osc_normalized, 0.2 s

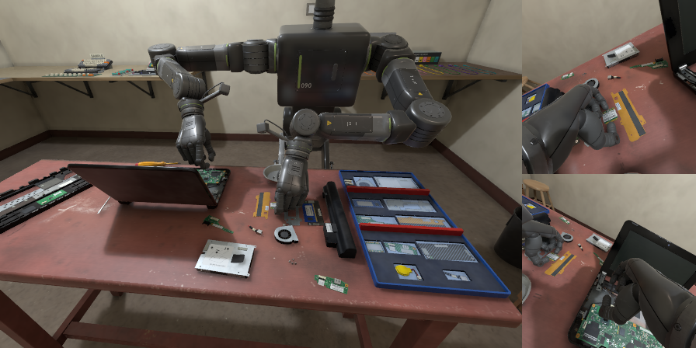R 447 -311 78, 6 26 -96, 100 2 7, 14, tips 17 27 106, 17 67 107, 6 43 74, -10 40 66, -21 39 60. L 508 -125 -5, 0 -26 -97, -100 -3 1, 15, tips 17 -25 106, 17 -67 107, 6 -43 74, -10 -40 66, -21 -39 60. Base. Camera 976 -108 399, -84 -10 -54, -11 99 -2

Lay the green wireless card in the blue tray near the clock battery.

[0.000, 0.000, 0.000, 0.000, 0.000, 0.000, 0.72, 0.000, 0.000, 0.000, 0.000, 0.000, 0.000, 0.000, 0.000, 0.000, 0.000, 0.000, 0.000, 0.000, 0.000, 0.000, 0.000, 0.000, 0.000, 0.000, 0.000, 0.000, 0.76, 0.002, -0.012, -0.001, -0.004, 0.012, 0.000, 0.000, 0.000, 0.000, 0.000, 0.000, 0.000, 0.000, 0.000, 0.000, 0.000, 0.000, 0.000]
